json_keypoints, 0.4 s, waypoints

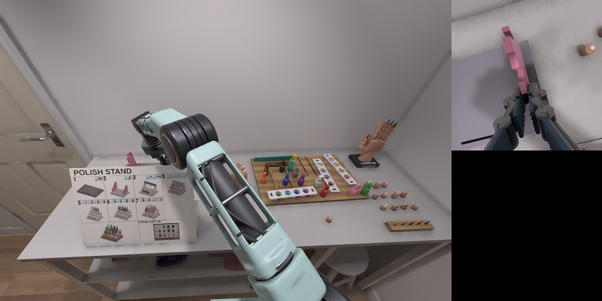R 633 393 106, 27 0 -96, 0 -100 1, 7. Base. Head -2 40. Camera 5 132 714, 76 -3 -65, -3 -100 0
{"arm": {"points": [601.2, 394.0, 222.0, 633.4, 407.0, 106.4, 633.5, 379.9, 106.5]}, "base": [0.0, 0.0, 0.000], "head": [-0.034, 0.703]}

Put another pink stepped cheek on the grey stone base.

{"arm": {"points": [600.5, 393.6, 217.0, 633.0, 403.4, 101.4, 633.0, 383.0, 101.5]}}
